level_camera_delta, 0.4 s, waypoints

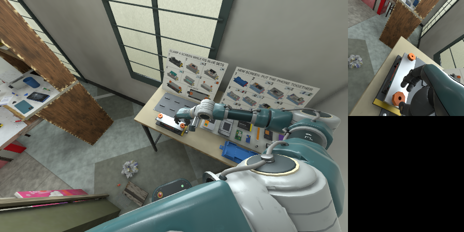R 46 612 338, 1 100 0, -86 1 51, 27, tips 10 26 123, 25 68 125, 6 68 124, -10 43 56, -22 42 51. Base. Head -18 57. Camera 692, 0 84 54, 100 0 0

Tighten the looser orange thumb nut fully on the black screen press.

R409496545500443500515t504492501i499506501m501507501r500498509l500498507 B500500500
